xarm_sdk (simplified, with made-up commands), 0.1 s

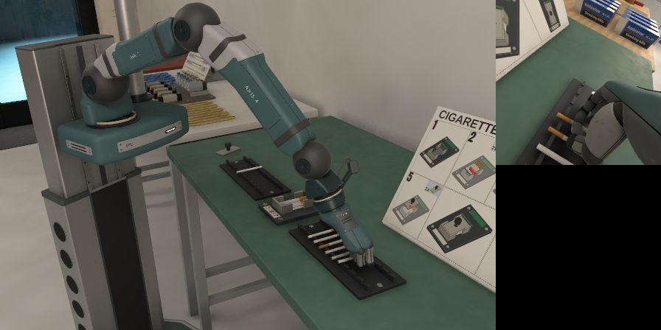R 716 95 18, -10 38 -92, 86 -43 -27, 0, tips 17 37 105, 19 53 108, 6 44 71. Base. Camera 1107 -672 590, -61 69 -38, 76 64 -6
arm.set_servo_cartesian([716.2, 95.4, 17.7, -163.7, -16.3, 58.8])
arm.set_gripper_position(0)
arm.move_thumb(17.2, 36.7, 105.3)
arm.move_index(18.9, 53.2, 107.6)
arm.move_middle(6.3, 44.0, 70.9)
base.move(0.0, 0.0, 0.0)

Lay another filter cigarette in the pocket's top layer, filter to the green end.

arm.set_servo_cartesian([715.6, 95.1, 28.1, -163.7, -16.3, 58.8])
arm.move_thumb(17.3, 36.8, 104.9)
arm.move_index(18.9, 51.9, 106.8)
arm.move_middle(6.3, 44.0, 68.6)
